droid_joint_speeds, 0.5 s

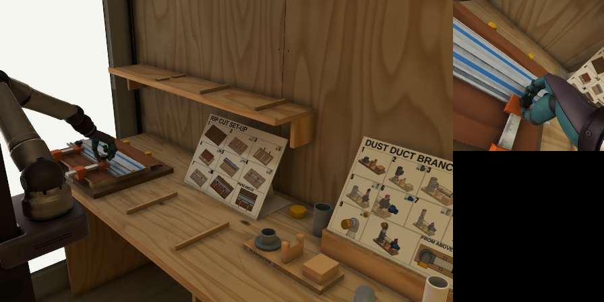R joints -93 49 -56 98 19 29 45, 436 380 99, -3 0 -100, 100 -6 -3, 25, tips 14 26 124, 24 66 126, 7 64 125, -10 41 61, -21 40 56. Torso joints 646. Base. Camera -333 -1229 811, 62 69 -37, 74 -67 -1

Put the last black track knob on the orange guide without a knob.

[0.14, 0.45, -0.24, -0.64, 0.15, 1.20, 1.18, 0.89, 0.000, 0.000, 0.000, 0.000, 0.000, 0.000, 0.000, 0.000, 0.000, 0.000, 0.000, 0.000, 0.000, 0.000, 0.000, 0.000, 0.000, 0.000, 0.000]
